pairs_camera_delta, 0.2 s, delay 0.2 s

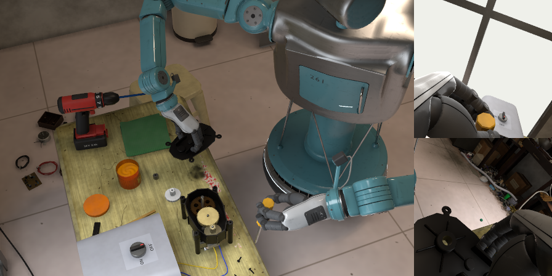R -54 10 1557, 3 66 75, 75 48 -45, 42, tips 15 15 124, 21 72 125, 4 73 125. L 126 142 1104, -64 -10 76, 66 -57 49, 15, tips 15 -31 124, 21 -58 125, 4 -63 125. Camera 1314, -3 -66 -75

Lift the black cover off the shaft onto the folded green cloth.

R: position x=-15 y=-36 z=+67 rotation rx=+0.3 ry=+11.4 rz=+12.9 grip=-15 thumb thumb_x=+2 thumb_y=+28 thumb_z=-6 index index_x=-1 index_y=-18 index_z=-5 middle middle_x=+0 middle_y=-9 middle_z=-2 | L: position x=+0 y=+0 z=+0 rotation rx=+0.0 ry=+0.0 rz=+0.0 grip=-14 thumb thumb_x=+2 thumb_y=-26 thumb_z=-10 index index_x=-1 index_y=+15 index_z=-6 middle middle_x=+0 middle_y=+10 middle_z=-4
